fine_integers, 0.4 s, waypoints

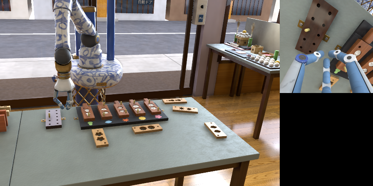R 446 -178 82, -1 0 -100, 0 100 0, 13, tips 0 -15 147, 13 7 147, -12 8 146. Base. Camera 1715 -233 664, -88 30 -37, 30 95 5
44595,-17838,8189,12,-31337,-51,1328,0,-1492,14691,1266,694,14655,-1239,766,14626,0,0,0

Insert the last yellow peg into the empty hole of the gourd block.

42162,-25184,5926,9,-31330,1,1402,0,-1506,14691,1286,718,14656,-1277,797,14630,-3,1,0
